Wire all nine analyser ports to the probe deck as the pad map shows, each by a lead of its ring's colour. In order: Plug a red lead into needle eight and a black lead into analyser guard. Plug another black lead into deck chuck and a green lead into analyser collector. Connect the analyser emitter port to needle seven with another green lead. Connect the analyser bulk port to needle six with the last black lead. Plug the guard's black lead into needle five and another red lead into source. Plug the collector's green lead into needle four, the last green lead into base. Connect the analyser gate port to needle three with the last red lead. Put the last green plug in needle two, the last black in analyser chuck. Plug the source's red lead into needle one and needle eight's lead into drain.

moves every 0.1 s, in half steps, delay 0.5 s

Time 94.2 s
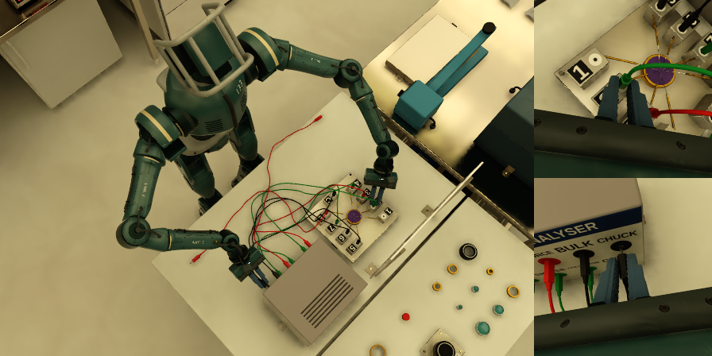C569 R492921316552567447429500430012e398847343 L593933392488576436402500519012e566867490

R525490471 L497544511
R519492477 L497538511
R515494481 L499530507
R510496490 L499518504
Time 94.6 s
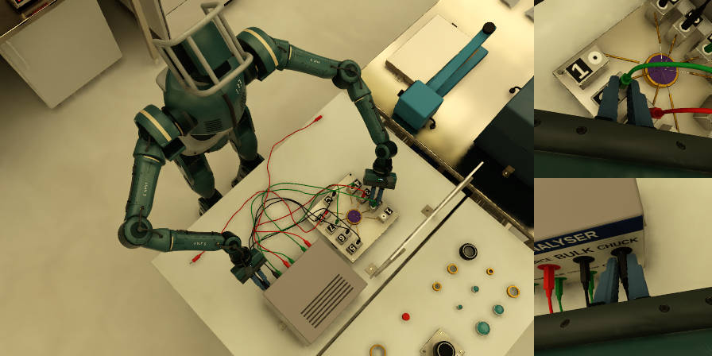C569 R494921315552568448429500430012e400847343 L593935392488574434402501518012e566869490

R504498496 L500508503e504484496
R500498503 L500498503
R499498504 L500496503
hold
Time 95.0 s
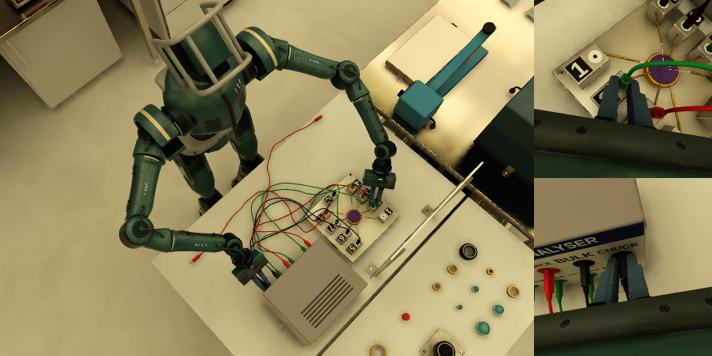C569 R494921314551568448429500430012e402846342 L593936392489573433402501518012e565871490

hold
R501498501500500500510 L500498503500500500510
R501500501500500500508 L500500503500500500508
L501498501
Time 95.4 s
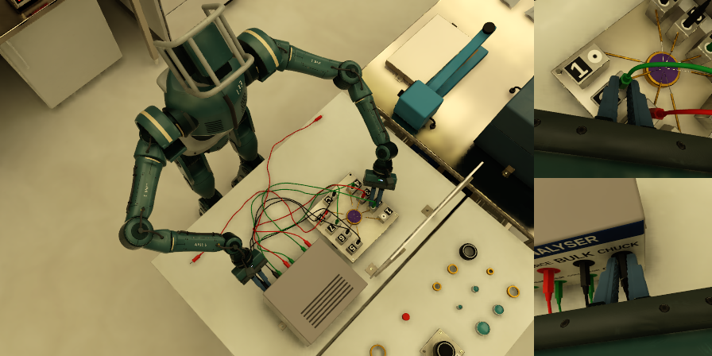C569 R494921314552567447429500430012e400847342 L593936392487576436402499519012e566869490

R497502503 L500498500
R496498501 L500494500
R494494503 L501494504
R494488506 L500488511
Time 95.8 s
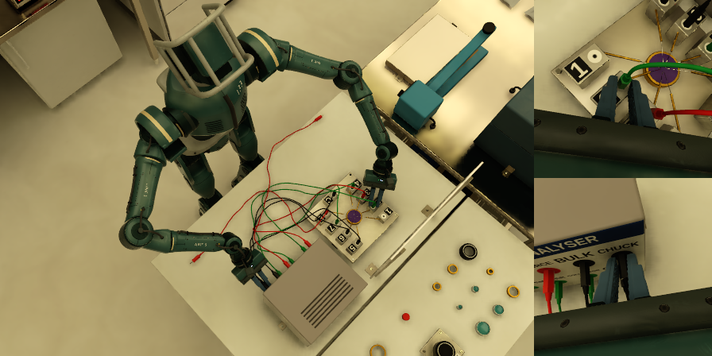C569 R495921314552567447429500430017e400847342 L593936392487576436402499519020e566868490

R490482510500502500500 L499480521
R474470519500508500500 L492468545506500497500
R457464528500516500500 L483462570511504494500
R439468538500534500500 L467464593525510485500
